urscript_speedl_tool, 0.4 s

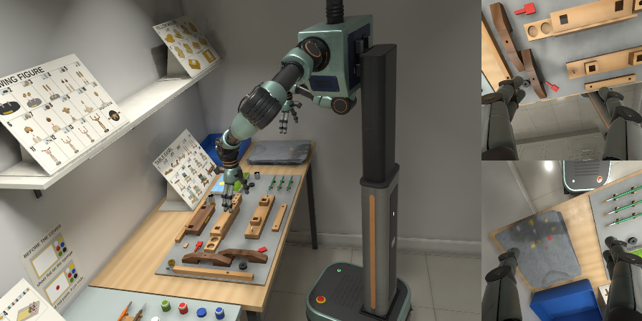R 149 758 1965, 0 100 0, -57 0 -82, 126, tips 0 -75 146, 12 74 147, -12 74 147. L -129 781 1318, 0 100 0, 54 0 84, 116, tips 0 67 146, 12 -66 147, -12 -66 147. Base. Camera 992, -6 42 90, 99 15 0

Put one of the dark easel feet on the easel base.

speedl(in_tool([0.000, 0.000, 0.000, 0.00, 0.00, 0.00]), a=5) # right
rq_move(0) # right
set_thumb([0.000, 0.000, 0.000]) # right
set_index([0.000, 0.000, 0.000]) # right
set_middle([0.000, 0.000, 0.000]) # right
speedl(in_tool([-0.066, -0.135, 0.135, -0.01, 0.01, -0.36]), a=5) # left
rq_move(74) # left
set_thumb([0.000, -0.018, 0.001]) # left
set_index([0.000, 0.032, 0.001]) # left
set_middle([0.000, 0.032, 0.001]) # left
set_base([0.000, 0.000, 0.000])
